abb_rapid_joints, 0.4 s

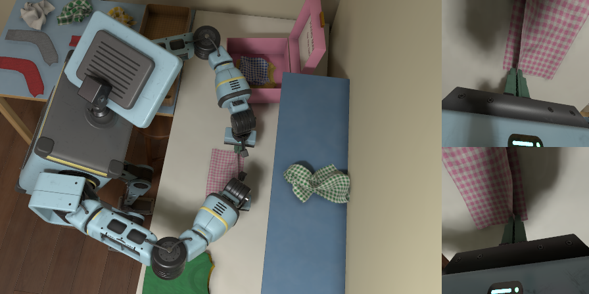R joints 120 26 -104 89 96 -75 -30, 532 -108 809, -7 5 -100, 100 3 -7, 2. L joints 121 29 -106 92 95 -74 -27, 526 127 810, -6 -4 -100, -100 -2 6, 2. Torso joints 366. Base. Camera 578 -639 2399, -7 43 -90, 99 13 -1
T_ROB_R: MoveAbsJ [120.4,25.7,-104.3,88.8,95.6,-75.1,-30.1], vmax, fine, tool0;
T_ROB_R: g_MoveTo 1.7;
T_ROB_L: MoveAbsJ [121.4,28.8,-105.6,92.3,94.9,-74.4,-26.6], vmax, fine, tool0;
T_ROB_L: g_MoveTo 1.7;
Set_torso [366.0];
Set_base [0.0,0.0,0.0];

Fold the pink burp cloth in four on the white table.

T_ROB_R: MoveAbsJ [121.0,25.1,-106.2,91.3,90.7,-74.0,-25.8], vmax, fine, tool0;
T_ROB_R: g_MoveTo 11.7;
T_ROB_L: MoveAbsJ [121.8,27.9,-107.3,94.5,89.9,-73.5,-22.4], vmax, fine, tool0;
T_ROB_L: g_MoveTo 16.7;
